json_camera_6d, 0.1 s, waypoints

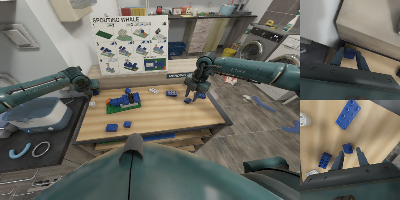R 228 -16 562, 0 67 74, 65 57 -51, 38. L -346 -56 627, -13 22 97, 97 -18 17, 38. Base. Head -7 48. Camera 464, 0 -67 -74
{"right": {"position": [0.228, -0.016, 0.562], "rotation": [0.760, -0.483, 0.435, 0.650, 0.566, -0.507], "gripper": 0.038}, "left": {"position": [-0.346, -0.056, 0.627], "rotation": [-0.215, -0.959, 0.186, 0.968, -0.184, 0.168], "gripper": 0.038}, "base": [0.000, 0.000, 0.000], "head": [-0.131, 0.839]}

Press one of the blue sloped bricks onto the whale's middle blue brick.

{"right": {"position": [0.229, -0.017, 0.562], "rotation": [0.760, -0.483, 0.435, 0.650, 0.566, -0.507], "gripper": 0.038}, "left": {"position": [-0.346, -0.056, 0.627], "rotation": [-0.210, -0.957, 0.199, 0.970, -0.180, 0.161], "gripper": 0.000}, "base": [0.000, 0.000, 0.000], "head": [-0.117, 0.830]}
